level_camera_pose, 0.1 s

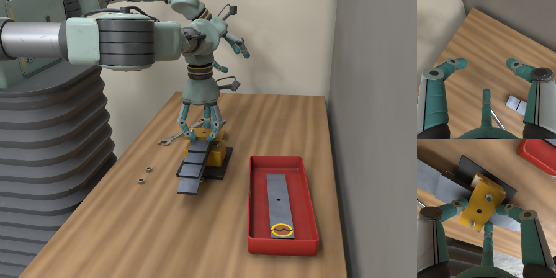R -33 433 926, -1 100 -1, -21 -2 -98, 50, tips 0 -47 146, 20 17 145, -21 17 144. L 71 327 1256, 61 78 12, 61 -37 -70, 80, tips 0 48 147, 41 -24 147, -41 -24 147. Base. Camera 1368, -2 44 90, 100 4 0
R492608481499600499479498402050t500500500i500500500m500500500 L518582564561578512561463430080t500500500i500500500m500500500 B500500500

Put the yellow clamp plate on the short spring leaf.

R492608481499600498479498402056t500496500i504501500m496501500
